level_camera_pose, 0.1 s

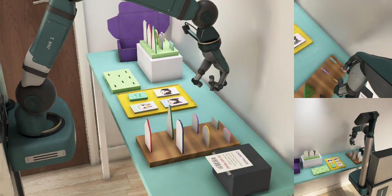R 156 543 1103, -40 90 -16, 87 43 24, 18, tips 16 22 107, 17 67 108, 6 44 74. Base. Camera 714, -2 45 89, 100 4 0
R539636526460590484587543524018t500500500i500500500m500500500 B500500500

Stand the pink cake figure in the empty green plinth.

R550646519448584483580555523007t501507499i501492500m500500501
